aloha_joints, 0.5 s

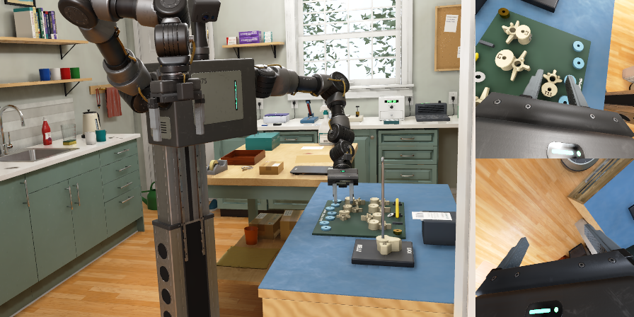R joints -32 139 34 104 -70 36 138, 481 -412 430, 0 0 -100, 0 100 0, 110. L joints 62 84 -121 117 2 2 -130, 350 379 76, 43 -56 -71, -79 -61 0, 45. Torso joints 916. Base. Camera 1450 -1097 577, -74 65 -18, 67 74 -5
[1.077, 1.465, -2.112, 2.039, 0.041, 0.033, -2.275, 0.41, -0.558, 2.417, 0.594, 1.820, -1.222, 0.626, 2.415, 1.00, 0.916, 0.000, 0.000, 0.000]

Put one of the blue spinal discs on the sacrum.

[0.896, 1.638, -2.215, 2.019, 0.249, 0.205, -2.433, 0.41, -0.560, 2.419, 0.594, 1.817, -1.221, 0.626, 2.414, 1.00, 0.916, 0.000, 0.000, 0.000]
